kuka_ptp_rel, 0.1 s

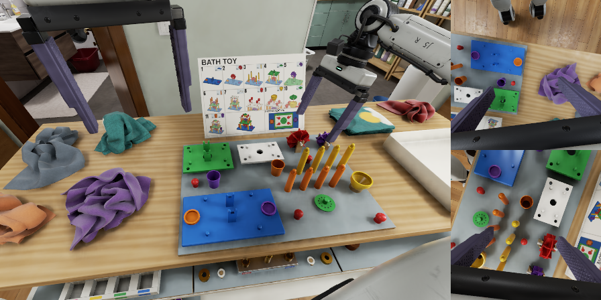R joints 88 70 -75 76 -80 100 -76, 471 -460 187, 2 23 -97, 99 -10 0, 128. L joints 128 2 -100 67 -52 98 -116, 440 -25 355, 0 0 -100, 0 100 0, 128. Torso joints 387. Base. Head -24 43. Camera 146 -34 521, 67 -30 -68, -41 -91 0

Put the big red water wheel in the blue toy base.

R: PTP_REL {A1 2.95, A2 -1.46, A3 -3.63, A4 -0.77, A5 -1.06, A6 -0.32, A7 2.15}
